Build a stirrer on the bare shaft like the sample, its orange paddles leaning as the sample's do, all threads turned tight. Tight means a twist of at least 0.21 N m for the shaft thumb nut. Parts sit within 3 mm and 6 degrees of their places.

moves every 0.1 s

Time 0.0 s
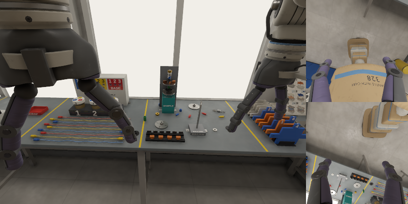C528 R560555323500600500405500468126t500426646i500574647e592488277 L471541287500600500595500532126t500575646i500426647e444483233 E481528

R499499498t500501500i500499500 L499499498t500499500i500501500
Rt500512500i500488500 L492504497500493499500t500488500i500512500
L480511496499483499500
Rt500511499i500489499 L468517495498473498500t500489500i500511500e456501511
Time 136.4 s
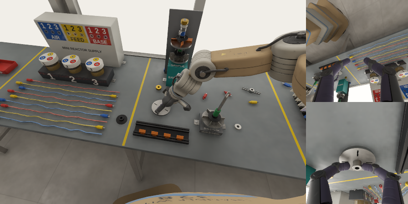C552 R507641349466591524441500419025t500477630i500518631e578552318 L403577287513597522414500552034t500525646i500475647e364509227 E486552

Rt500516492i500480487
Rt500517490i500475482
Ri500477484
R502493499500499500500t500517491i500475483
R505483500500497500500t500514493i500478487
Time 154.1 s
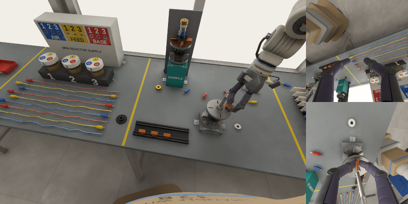C552 R567610327475595483489480403001t500494645i500511646e616525298 L403577287513597522414500552034t500525646i500475647e364509227 E486552

Rt500485501i500511500
Rt500483501
Rt500483502i500506501
Rt500487502
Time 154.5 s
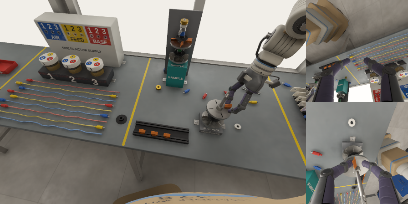C552 R567610327475595483489480403023t500481644i500520646e616525298 L403577287513597522414500552034t500525646i500475647e364509227 E486552

Rt500490502
Rt500491502
Rt500493502
Rt500494503
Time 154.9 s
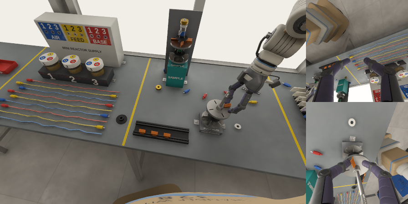C552 R567609327475595483489480403027t500477645i500520647e616525298 L403577287513597522414500552034t500525646i500475647e364509227 E486552

hold
Rt500495503
hold
R502500498501500500500t500496502
R507492498507500497500t500496502
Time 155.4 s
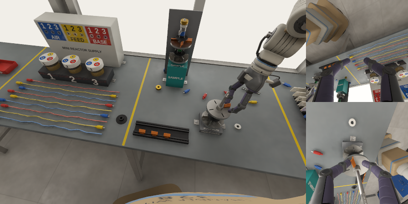C552 R567609327475595484489481402026t500477646i500520647e616525297 L403577287513597522414500552034t500525646i500475647e364509227 E486552

R512481497513500495500
R511467494514500495500t500502500
R505458490510501497500t500505499
R494452485505501498500
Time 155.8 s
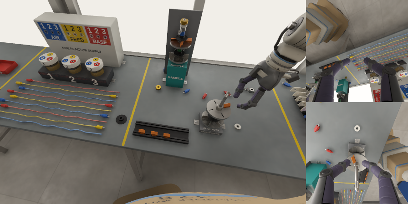C552 R570598326480598501488499401028t500476647i500520647e623523289 L403577287513597522415500552034t500525646i500475647e364509227 E486552

R481451481t500503499e494471495
R467463479499501499500t500502499e484466504
R457478479499501500500e478470511
R449497481499501500500
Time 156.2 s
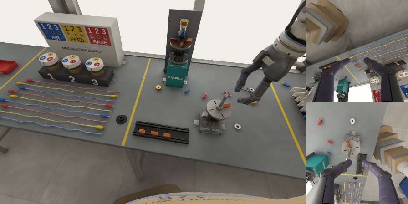C552 R559583318482598504486501401024t500479646i500520647e618512289 L403577288513597522414500552034t500525646i500475647e364509227 E486552

R446512484
R447524487499501501500
R449531490
R452538491499501502500
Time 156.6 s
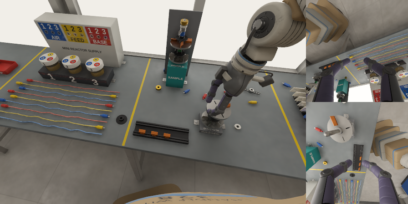C552 R537592313483598504485501401024t500480646i500520647e601508302 L403577287513597522414500552034t500525646i500475647e364509227 E486552

R456542493
R460546494500501501500
R463548495500501501500
R467551496
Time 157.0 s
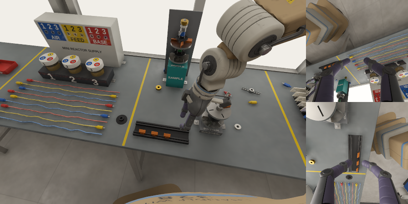C552 R520610312482598503484500401024t500480646i500520647e581517315 L403577287513597522414500552034t500525646i500475647e365509227 E486552

R472553497500501501500
R482548497e473536510
R490543498e482532506
R496532498e490524503
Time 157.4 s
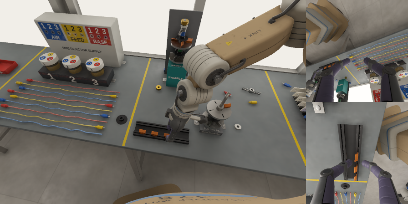C552 R512630311482598503483500402024t500480646i500520647e569532320 L403577287513597522414500552034t500525646i500475647e365509227 E486552

R500522498
R501512499500501501500
hold
hold
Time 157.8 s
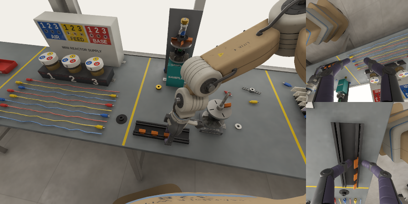C552 R512636311481598503482500402024t500480646i500520647e568535320 L403576287513597522414500552034t500525646i500475647e365509226 E486552

hold
hold
hold
R502499499
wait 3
Rt500505500i500495500
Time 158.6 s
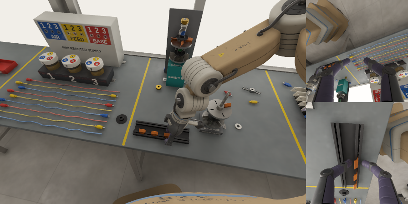C552 R512636311481598503482500402024t500480646i500520647e568536320 L403576287513597522414500552034t500525646i500475647e365509227 E486552

hold
R501499499t500505500i500495500
Rt500505500i500495500
Rt500505500i500495500
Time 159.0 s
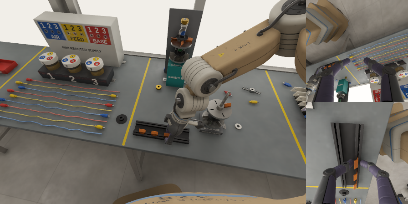C552 R512636311481598503482500402013t500485646i500515647e568536320 L403576287513597522414500552034t500525646i500475647e365509227 E486552

Rt500505500i500495500
Rt500505500i500495500
Rt500505500i500495500
Rt500505500i500499500
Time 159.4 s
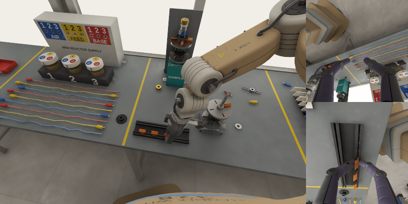C552 R512636311481598503482500402003t500491646i500511647e568536320 L403576287513597522414500552034t500525646i500475647e365509227 E486552

Rt500502499i500494498
Rt500507496i500485493
Rt500512493i500477488
R501494499t500513493i500476487
